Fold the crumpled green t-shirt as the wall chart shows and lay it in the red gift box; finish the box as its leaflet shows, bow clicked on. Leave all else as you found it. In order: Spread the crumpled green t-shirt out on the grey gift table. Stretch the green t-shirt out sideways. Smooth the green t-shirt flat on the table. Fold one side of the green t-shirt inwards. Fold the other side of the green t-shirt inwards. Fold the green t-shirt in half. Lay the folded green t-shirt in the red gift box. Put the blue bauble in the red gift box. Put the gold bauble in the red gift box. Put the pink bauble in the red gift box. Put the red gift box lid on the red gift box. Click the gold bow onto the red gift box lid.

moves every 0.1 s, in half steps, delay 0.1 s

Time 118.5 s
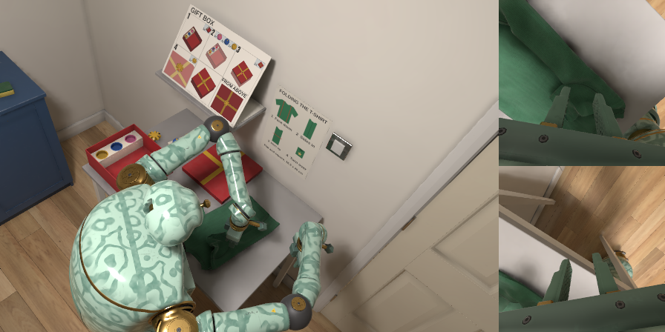C551 R602817391499600500511500401031e578750325 L542815407500600499466499406034e513726465

hold
B500500503
B500500512
B500501526
B500501539
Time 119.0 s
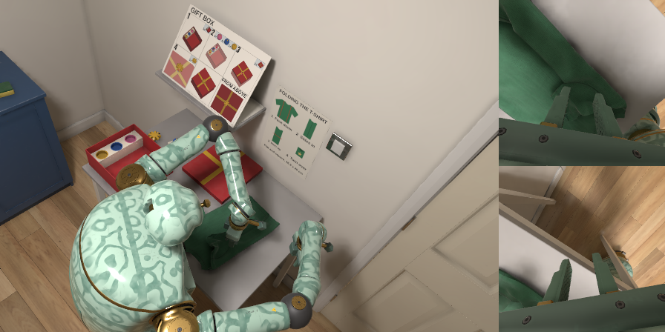C551 R601817395499600500513500401031e579750330 L541815409500600499469500405034e509726468

B499501550
B499501559
B499502567
B499502571
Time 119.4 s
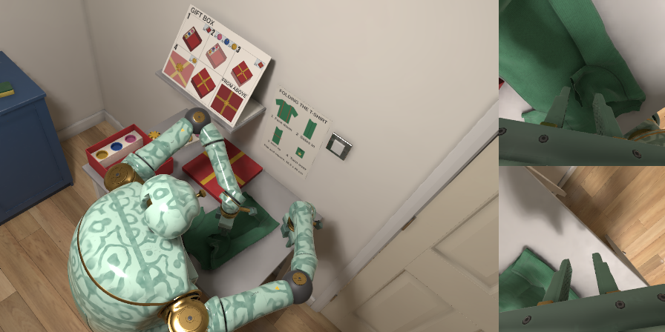C551 R591817418499600500529500404031e580750353 L530815422500600499485499401034e487726476

B499502572
B500502571
B500502569
B499501563
